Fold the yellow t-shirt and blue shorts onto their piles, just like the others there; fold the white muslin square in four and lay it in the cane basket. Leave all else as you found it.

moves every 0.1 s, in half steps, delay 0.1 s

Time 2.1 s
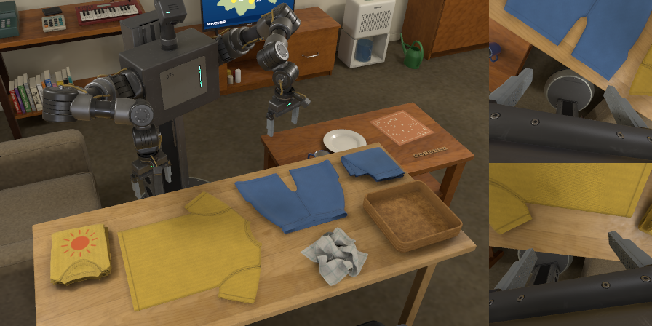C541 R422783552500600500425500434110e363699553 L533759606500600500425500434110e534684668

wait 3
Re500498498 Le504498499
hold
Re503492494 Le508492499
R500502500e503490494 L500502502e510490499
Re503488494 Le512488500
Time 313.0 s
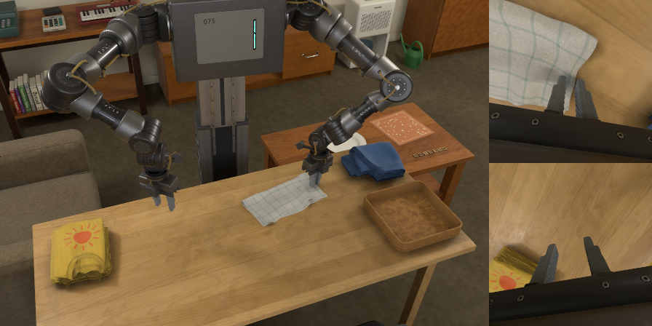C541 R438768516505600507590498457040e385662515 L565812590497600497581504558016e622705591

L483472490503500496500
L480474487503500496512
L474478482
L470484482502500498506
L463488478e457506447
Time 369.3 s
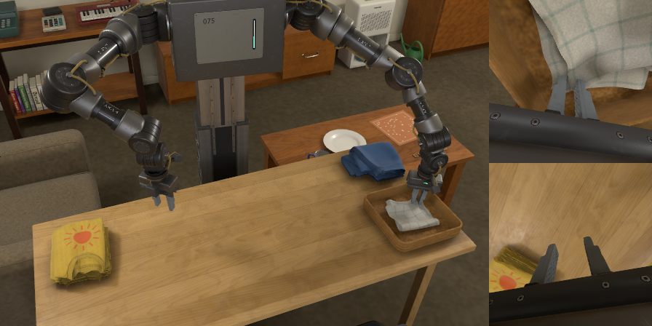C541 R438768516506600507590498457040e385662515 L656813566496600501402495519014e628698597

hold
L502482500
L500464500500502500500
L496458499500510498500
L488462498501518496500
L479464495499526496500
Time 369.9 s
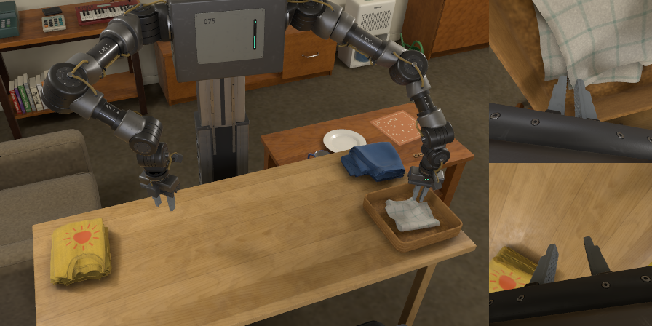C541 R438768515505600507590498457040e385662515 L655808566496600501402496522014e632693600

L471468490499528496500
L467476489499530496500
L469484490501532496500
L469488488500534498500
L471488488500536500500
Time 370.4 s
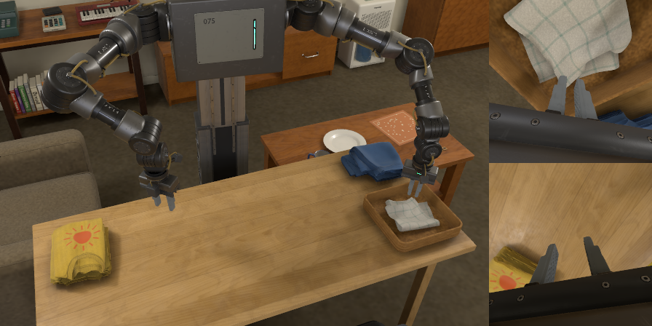C541 R438768516505600507590498457040e385662515 L649801564500600500411500545014e636685604

L469488488500536502500
L471492488500534500500
L471494488500534500500
L473494488500534500500
L475494488500532500500e498490484
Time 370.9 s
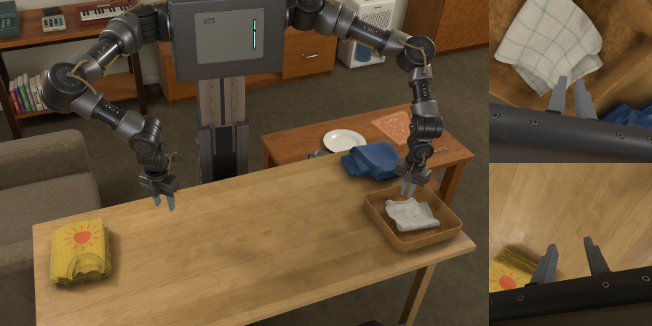C541 R438768516505600507590498457040e385662515 L641798560500600500429500570014e636683602

L475496488500530500500
L478496487500528500500
L479498489500526500500
L481498491500524500500
L485500494500520500500
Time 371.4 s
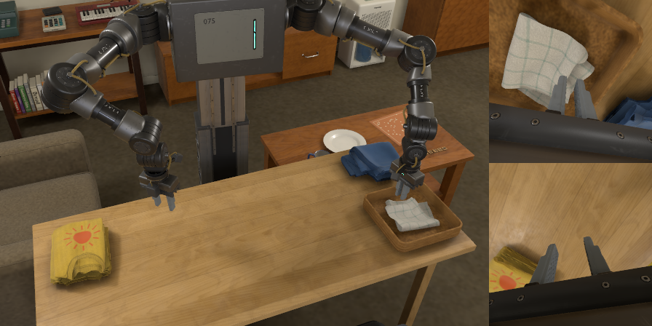C541 R438768516505600507590498457040e385662515 L636797557501600500450500587014e635682599

L491500495500512500500
L496500497
hold
hold
L508500503500492502503
L515500506500486502507
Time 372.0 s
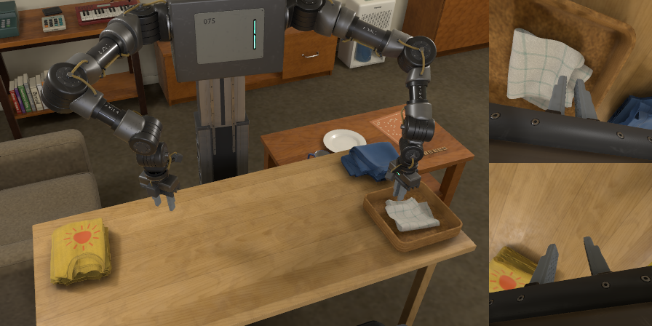C541 R438768516505600507590498457040e385662515 L633797556501600500458500591014e635682598

L523500509500480500500
L525500512500478500503
L528500514500476500500
L531498512500474500503
L533498513500472500500
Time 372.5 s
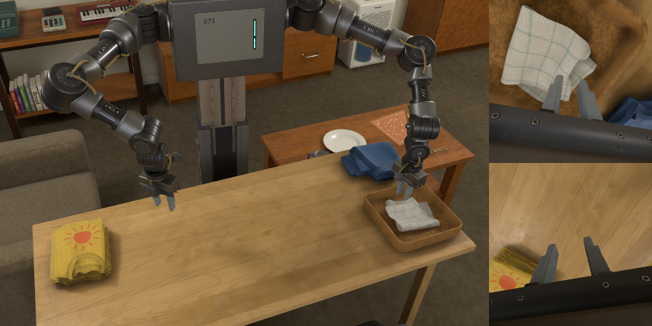C541 R438768516505600507590498457040e385662515 L639797559500600500444500583024e636682600

L534500515500472500504
L536502515502472502500
L536502515502472502503
L534504515502472502500
L532508515502472500503
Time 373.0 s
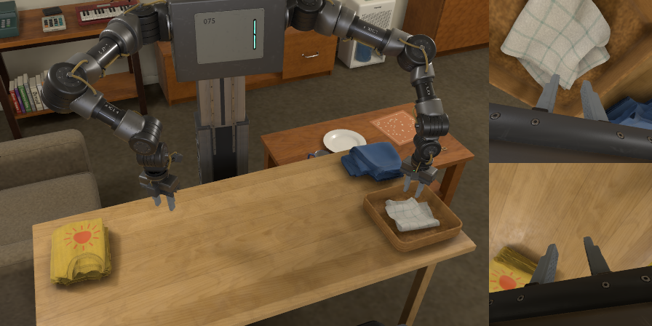C541 R438768516505600507590498457040e385662515 L648797562499600501425499566034e636683603

L531512512502474500500
L531514512500476502504
L527514512500480502500
L523512509500484500500
L511508506502490500500
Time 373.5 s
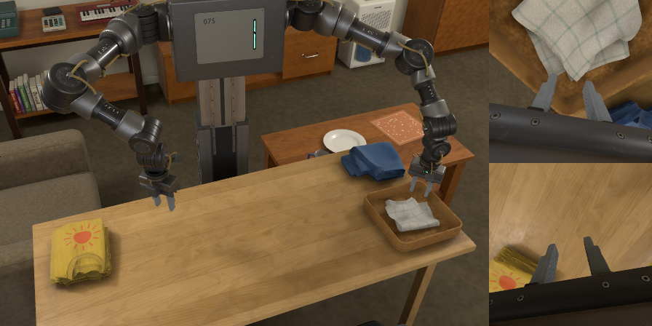C541 R438768516505600507590498457040e385662515 L656800566497600501412497548041e635686603

hold
L500500500500500500500
hold
hold
hold
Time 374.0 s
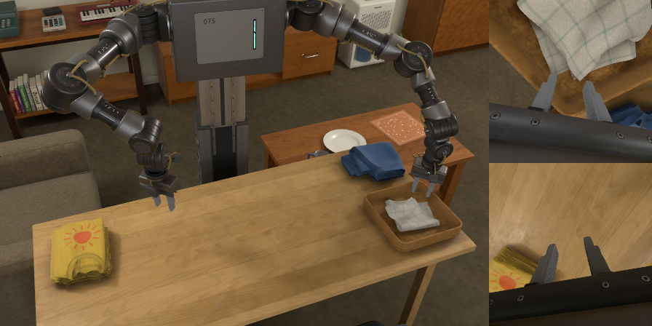C541 R438768516505600507590498457040e385662515 L657801566497600502411496545041e634688602

hold
L502500500
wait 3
L498500500500498500500
L498502498500496500500
L498506498500494500500
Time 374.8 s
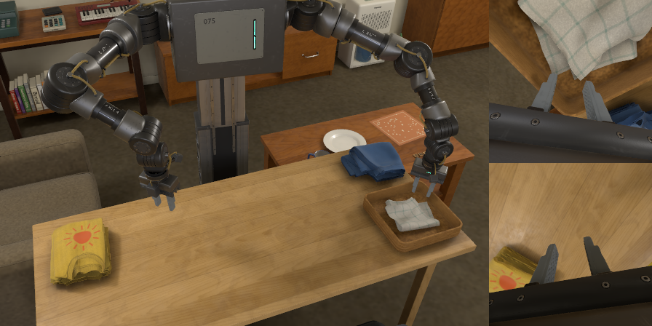C541 R438768516505600507590498457040e385662515 L657802566497600502410496544041e634688602

L496510497500492500500
L496510499500490500500
L496512499500490500500
L498512500500492500500
L498512498500494500500
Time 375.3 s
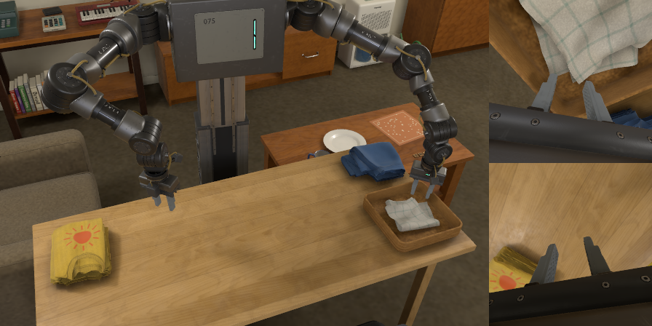C541 R438768516505600507590498457040e385662515 L657804566497600501407496538041e633690601

L500510500
L500512500
L500512500
L500512500
L500512500
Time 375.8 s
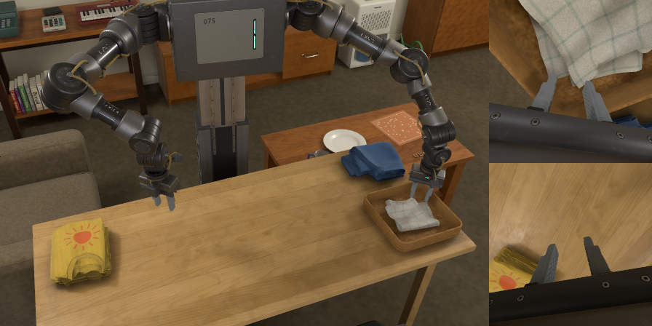C541 R438768516505600507590498457040e385662515 L657807566497600501406496535041e632693600

L500512502
L498512502
L500512500
L500512498
L500512500
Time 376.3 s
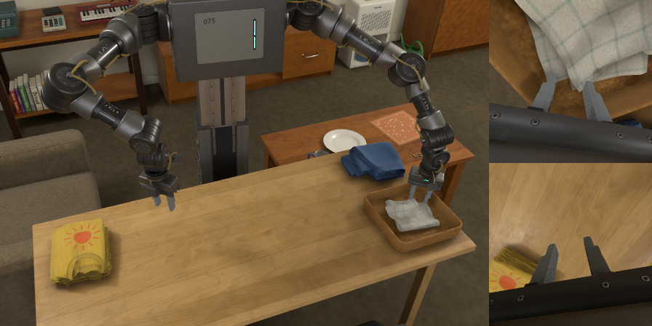C541 R438768516505600507590498457040e385662515 L656810566497600501406496535041e630696598

L500508500
hold
hold
L500500502
hold
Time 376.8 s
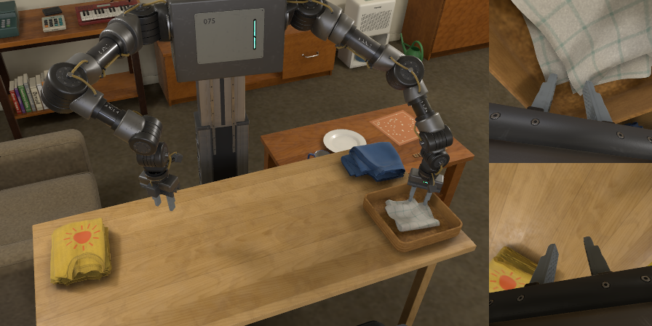C541 R438768516505600507590498457040e385662515 L656812566497600501407496535041e629697597

hold
L500502500
L500504500
L500506500
L500506500
L500506500
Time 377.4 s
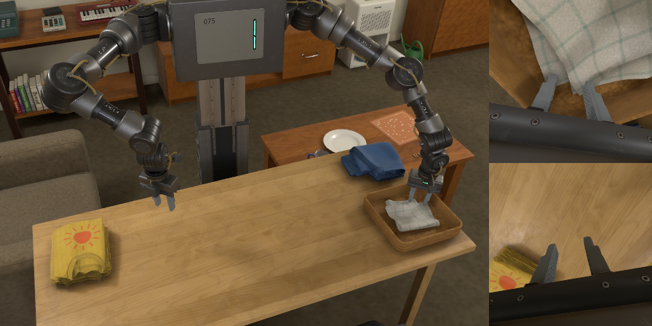C541 R438768516505600507590498457040e385662515 L657813566497600501406496535041e628698597

L500506500
hold
hold
L500506500500500500500
hold
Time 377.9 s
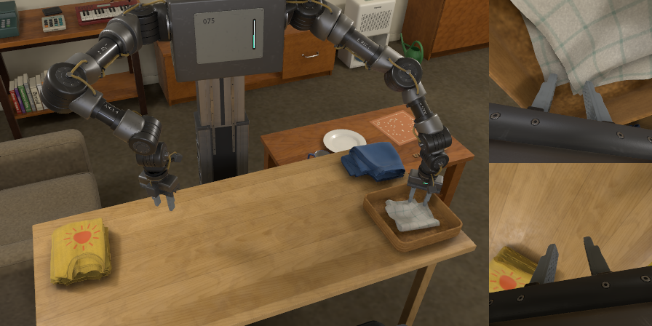C541 R438768516506600507590498457040e385662515 L657813566497600501406497535041e628699597

hold
L500506500500500500495
L502506500
L502506498500500500490
hold
L504506499500500500495
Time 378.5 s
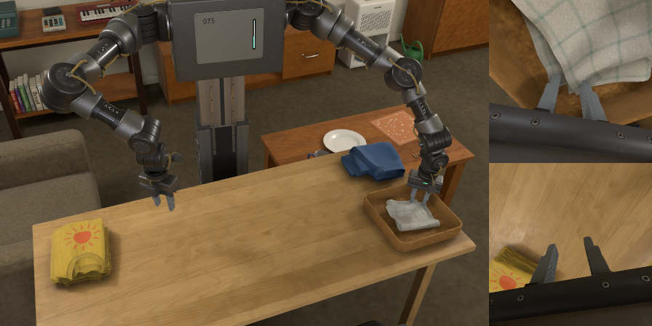C541 R438768516506600507590498457040e385662515 L657813566497600501406497535031e628699597

L504506499502500502500
L504506499502500502495
hold
L502506498502500502495
hold
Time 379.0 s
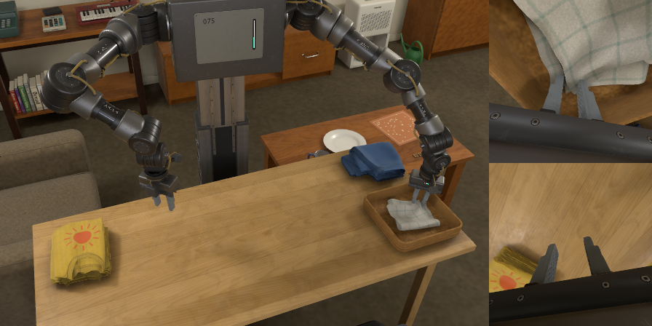C541 R438768516506600507590498457040e385662515 L657813566496600501406495535022e627700595

L504506501502500502495
L502506498501500504500
hold
L500506500
hold
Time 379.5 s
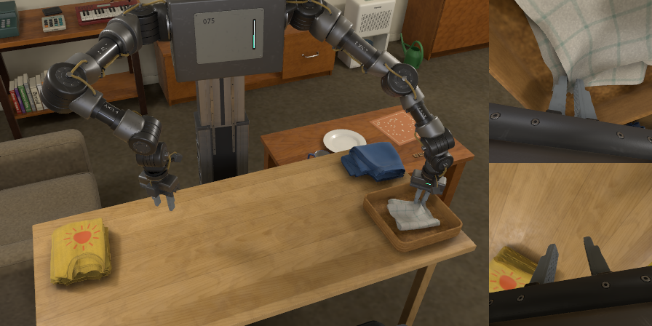C541 R438768516506600507590498457040e385662515 L658813565493600502406492534013e624702592

hold
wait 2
L500488500
L500476500500502500500
L500466500500504498500
L492462499498508498500
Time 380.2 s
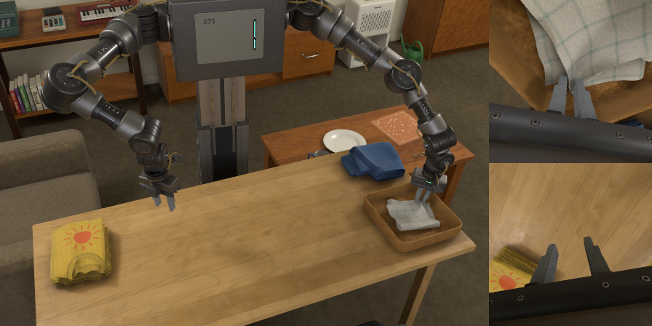C541 R438768515505600507590498457040e385662515 L658810565493600503407493535013e627699594

L479460493497512495500
L467462491497516493500
L461468488497520492500
L464474487497522493500
L466482487498522498500
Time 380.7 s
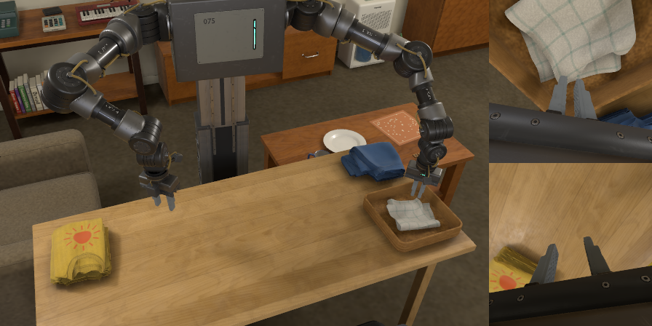C541 R438768516505600507590498457040e385662515 L651801563499600501412499547013e634688602

L467486487500522500500
L471490490500522500500
L471490490500524500500
L473492492500522500500
L475494490500522500500
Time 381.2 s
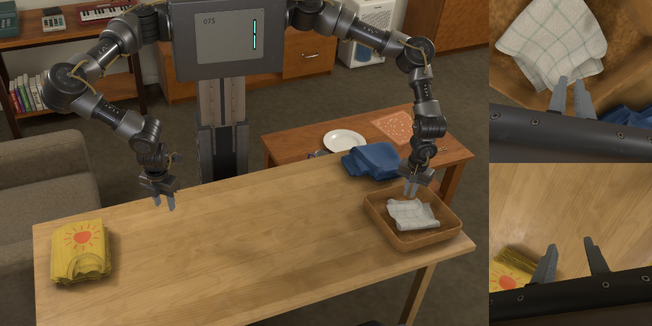C541 R438768516505600507590498457040e385662515 L644798560500600500423500564013e636685603

L479496493500520500500
L481496491500518502500
L485498494500516502500
L487500494500514500500
L490500497
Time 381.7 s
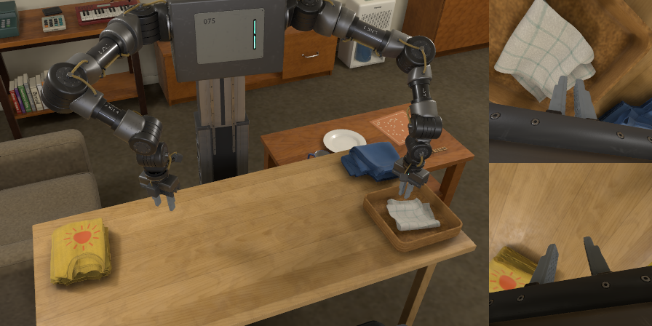C541 R438768516505600507590498457040e385662515 L639797559500600500435500576013e636684602

hold
hold
hold
R500500500500500500505 L500480500498502500500
R500500500500500500511 L498460502498504500500
L493448503496506499500e517462525
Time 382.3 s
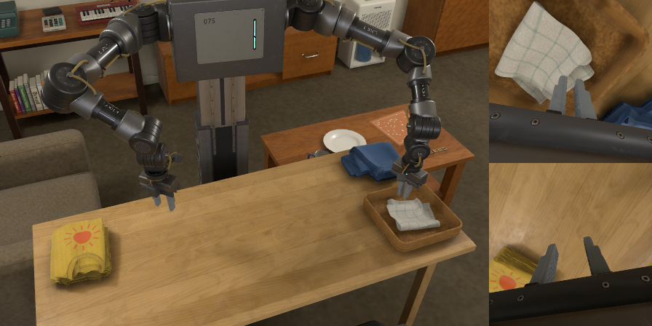C541 R438768515505600507590498457040e385662515 L638796558500600500437500577013e636683602

R498500502500500500505 L491448505496508499510
L489448505496508497500
R500500500500500500505 L485446506496508497520
L481450505496510497500
R500500500500500500506 L475452506496512499513
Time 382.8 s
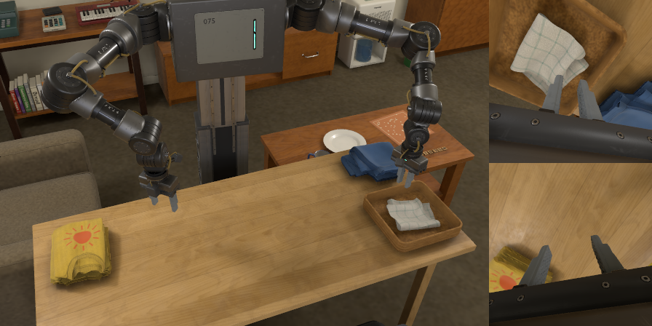C541 R438768516505600507590498457061e385662515 L636782559502600496442504581031e640674609

L461454504496514499500
R500500500500500500505 L449454505498516498510
L437456503498518498500
R500500500500500500506 L427458500498518498511
L421462499498516498500
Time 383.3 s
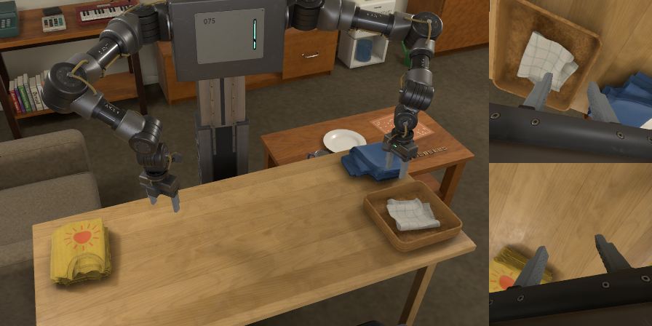C541 R438768516505600507590498457072e385662515 L625770560503600493453508588054e641670614

R500500500500500500505 L421468499498516498511e498488473
L422472497498516500500
R498500500500500500505 L424478495498516500510
L426484491498514498500
R500500500500500500506 L427486489498510498511
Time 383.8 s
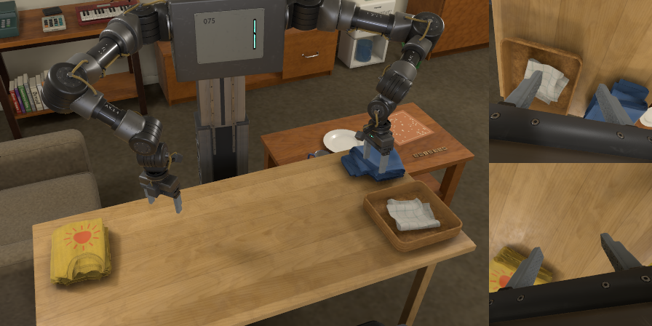C541 R438768516505600507590498457088e385662515 L605762560503599490466510593086e640668607

L429486488500508498500
R500500500500500500505 L431488488500510500511
L431490486498510500500e470490427
R500498500500500500505 L433492486498508500500e463480420
R500498500 L436492485500508498500e458474413
